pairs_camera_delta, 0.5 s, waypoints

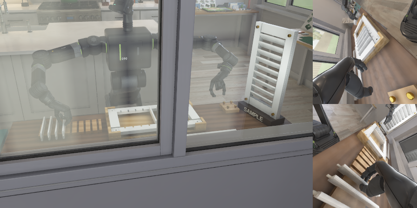R -500 103 1628, 3 97 25, 97 -9 20, 8, tips 15 33 125, 24 57 126, 6 56 125, -10 40 66, -21 39 60. L 374 -60 1802, 15 99 6, 92 -16 35, 53, tips 15 -13 124, 24 -81 126, 6 -81 125, -10 -40 66, -22 -39 59. Base. Camera 1653, 1 -89 -45

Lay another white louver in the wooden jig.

R: position x=+0 y=-15 z=-7 grip=-8 thumb thumb_x=+2 thumb_y=+19 thumb_z=-6 index index_x=-2 index_y=-10 index_z=-3 middle middle_x=+0 middle_y=-6 middle_z=-3 ring ring_x=+0 ring_y=+0 ring_z=-4 little little_x=+1 little_y=+1 little_z=-4 | L: position x=+0 y=+0 z=+0 grip=+1 thumb thumb_x=+0 thumb_y=+0 thumb_z=+0 index index_x=+0 index_y=+0 index_z=+0 middle middle_x=+0 middle_y=+0 middle_z=+0 ring ring_x=+0 ring_y=+1 ring_z=-1 little little_x=+1 little_y=+0 little_z=+0 | base forward=+0 left=+0 turn_left=+0.0
